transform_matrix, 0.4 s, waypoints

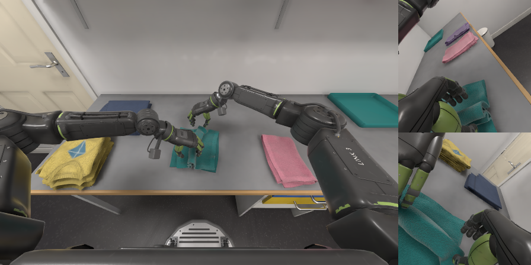R 568 0 885, 1 6 -100, 14 99 6, 42, tips 15 18 124, 21 75 126, 4 75 125, -13 76 122, -27 77 109. L 393 38 886, 2 -6 -100, -15 99 -6, 50, tips 15 -15 124, 21 -79 125, 4 -79 125, -12 -79 122, -28 -82 109. Base. Head 0 49. Camera 102 1 1355, 66 0 -75, 0 -100 0
right matrix: -0.990 0.144 0.009 0.568 0.144 0.988 0.057 0.000 -0.001 0.057 -0.998 0.885; gripper: 0.042; thumb: 0.015 0.018 0.124; index: 0.021 0.075 0.126; middle: 0.004 0.075 0.125; ring: -0.013 0.076 0.122; little: -0.027 0.077 0.109
left matrix: -0.989 -0.148 0.016 0.393 -0.148 0.987 -0.060 0.038 -0.007 -0.062 -0.998 0.886; gripper: 0.050; thumb: 0.015 -0.015 0.124; index: 0.021 -0.079 0.125; middle: 0.004 -0.079 0.125; ring: -0.012 -0.079 0.122; little: -0.028 -0.082 0.109
base: 0.000 0.000 0.000
head: -0.001 0.849

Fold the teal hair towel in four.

right matrix: -0.990 0.144 0.007 0.566 0.144 0.988 0.056 0.000 0.001 0.057 -0.998 0.885; gripper: 0.036; thumb: 0.015 0.022 0.124; index: 0.021 0.070 0.126; middle: 0.004 0.070 0.125; ring: -0.013 0.071 0.122; little: -0.027 0.072 0.109
left matrix: -0.989 -0.147 0.014 0.393 -0.147 0.987 -0.060 0.038 -0.005 -0.061 -0.998 0.887; gripper: 0.043; thumb: 0.015 -0.021 0.124; index: 0.021 -0.074 0.125; middle: 0.004 -0.074 0.125; ring: -0.012 -0.074 0.122; little: -0.027 -0.075 0.109
head: 0.001 0.849
